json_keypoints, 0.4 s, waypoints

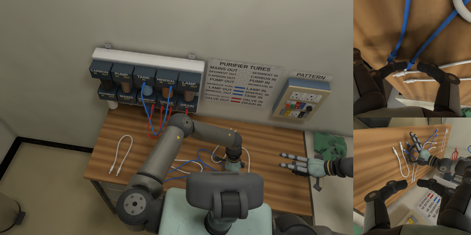R 411 -339 248, 14 70 -70, 1 71 71, 18, tips 0 -18 128, 23 102 129, 0 17 130, -23 102 130. L 443 -138 12, -18 -20 -96, 94 -31 -12, 18, tips 0 19 128, 23 -102 129, 0 -17 130, -23 -103 129. Base. Camera -131 87 1329, 56 8 -83, 17 -99 2
{"right": {"points": [395.1, -423.3, 331.7, 411.4, -352.4, 234.5, 411.6, -325.8, 261.1], "thumb": [0.0, -18.4, 128.4], "index": [23.0, 102.3, 128.9], "middle": [0.0, 16.9, 130.1], "ring": [-23.0, 101.9, 129.9]}, "left": {"points": [465.3, -114.5, 128.0, 461.3, -144.0, 10.2, 425.5, -132.2, 14.6], "thumb": [0.0, 18.7, 128.5], "index": [23.0, -102.4, 129.2], "middle": [0.0, -16.9, 130.5], "ring": [-23.0, -103.0, 128.8]}, "base": [0.0, 0.0, 0.000]}

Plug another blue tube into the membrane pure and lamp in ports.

{"right": {"points": [394.7, -423.2, 332.2, 411.0, -352.4, 234.9, 411.3, -325.6, 261.8], "thumb": [0.0, -18.7, 128.5], "index": [23.0, 102.4, 128.8], "middle": [0.0, 17.0, 130.0], "ring": [-23.0, 103.0, 129.2]}, "left": {"points": [465.6, -114.8, 116.8, 462.1, -144.4, -1.0, 426.0, -132.5, 3.3], "thumb": [0.0, 19.0, 128.6], "index": [23.0, -103.0, 128.7], "middle": [0.0, -16.6, 130.4], "ring": [-23.0, -102.2, 129.4]}, "base": [0.0, 0.1, 0.000]}
